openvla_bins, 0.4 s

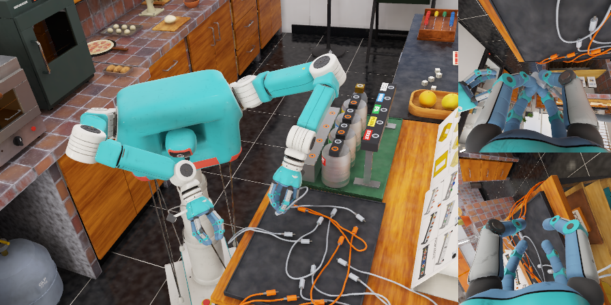R -48 254 1362, 43 90 -11, 42 -9 90, 36, tips 0 -25 123, 24 0 123, 0 24 123, -24 0 123. L 144 164 1355, -29 94 17, 93 23 28, 5, tips 0 17 123, 6 0 118, 0 -2 117, -11 0 122. Base. Camera 1138, -11 -80 -59

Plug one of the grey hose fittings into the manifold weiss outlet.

128 128 128 128 128 128 74 128 128 128 128 128 128 128 128 128 128 128 128 128 128 128 128 128 128 0 128 128 128 128 128 128 128 128 128 128 128 128 127 127 130
